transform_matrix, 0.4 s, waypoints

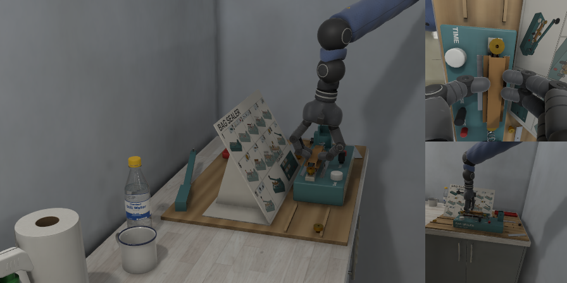R 680 -223 121, 14 3 -99, 96 25 14, 18, tips 0 -21 159, 15 19 160, -15 19 160. Base. Camera 119 1112 657, 54 -78 -32, -83 -56 -3
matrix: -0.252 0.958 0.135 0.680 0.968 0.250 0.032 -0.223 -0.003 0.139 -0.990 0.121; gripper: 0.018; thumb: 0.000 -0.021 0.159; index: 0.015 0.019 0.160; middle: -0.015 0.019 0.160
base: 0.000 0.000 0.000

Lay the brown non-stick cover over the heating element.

matrix: -0.253 0.958 0.136 0.680 0.968 0.251 0.031 -0.224 -0.004 0.139 -0.990 0.110; gripper: 0.003; thumb: 0.000 -0.017 0.157; index: 0.015 0.016 0.159; middle: -0.015 0.016 0.159
